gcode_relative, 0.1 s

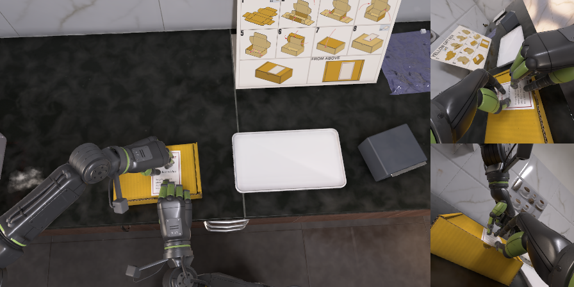R 463 66 936, 79 1 -61, 61 0 79, 4, tips 17 33 124, 15 62 125, 7 43 74, -10 40 66, -21 39 59. L 518 77 932, 5 -10 -99, -32 94 -11, 4, tips 19 -32 125, 16 -59 125, 6 -44 75, -10 -40 66, -22 -40 59. Base. Camera 253 -22 1842, 33 -4 -94, -11 -99 1

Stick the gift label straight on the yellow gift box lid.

T1 G91 G1 X0.0 Y0.0 Z0.0 A0.0 B0.0 C0.0 S21.3
T1 M100 (thumb) -1.0 -0.1 0.0
T2 G91 G1 X0.0 Y0.0 Z0.0 A0.0 B0.0 C0.0 S8.0
T2 M100 (thumb) -1.0 -0.1 0.0
